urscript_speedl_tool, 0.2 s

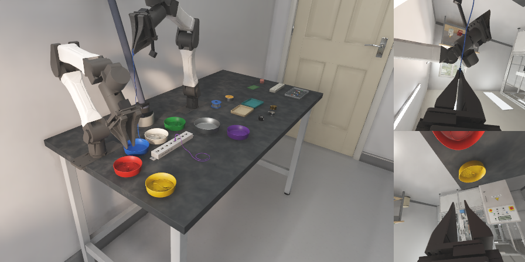R -194 464 754, 48 72 -50, 71 2 70, 22. L -199 222 955, -39 36 -85, 91 -1 -42, 4. Camera 614, 2 48 88, 100 -4 0

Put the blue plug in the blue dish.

speedl(in_tool([0.000, 0.000, 0.000, 0.00, 0.00, 0.00]), a=5) # right
rq_move(181) # right
speedl(in_tool([0.125, 0.028, 0.050, 0.00, 0.25, 0.00]), a=5) # left
rq_move(255) # left
